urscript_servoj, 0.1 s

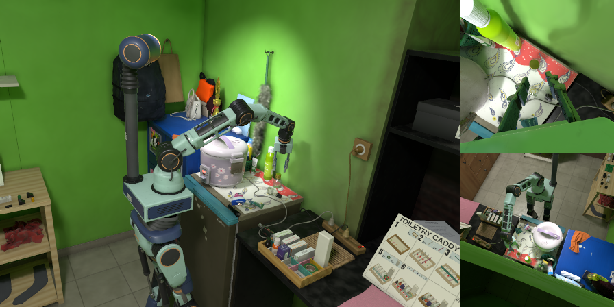R joints 18 54 29 64 -16 56 -40, 710 14 147, 17 18 -97, 72 -70 0, 43. Torso joints 442. Base. Camera -550 -1229 920, 55 75 -38, 82 -56 8
servoj([0.3182, 0.9454, 0.5133, 1.1194, -0.2729, 0.9833, -0.7032])
rq_move(175)
set_torso([0.442])
set_base([0.000, 0.000, 0.0000])

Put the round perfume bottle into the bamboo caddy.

servoj([0.2562, 0.9995, 0.4937, 1.0413, -0.2819, 0.9795, -0.6574])
